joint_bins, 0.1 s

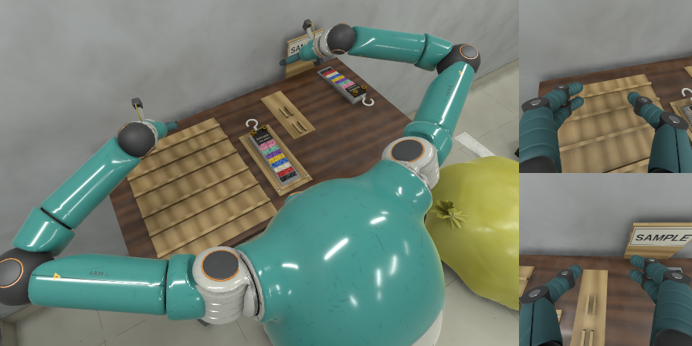R joints 89 92 -55 117 -114 61 -35, 598 -306 186, 75 5 -66, 5 -100 -2, 69, tips 0 -44 145, 12 43 147, -12 43 147. L joints 94 85 -56 127 -115 62 -33, 558 193 185, 72 -23 -65, -30 -95 0, 63, tips 0 41 146, 12 -40 147, -12 -40 146. Torso joints 429. Base. Camera -96 240 811, 49 -28 -83, -53 -85 -3

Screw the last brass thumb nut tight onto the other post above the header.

128 128 128 128 128 128 128 141 128 128 128 128 128 128 128 128 128 128 128 128 128 128 128 128 129 128 128 128 128 128 128 128 128 128 128 128 128 128
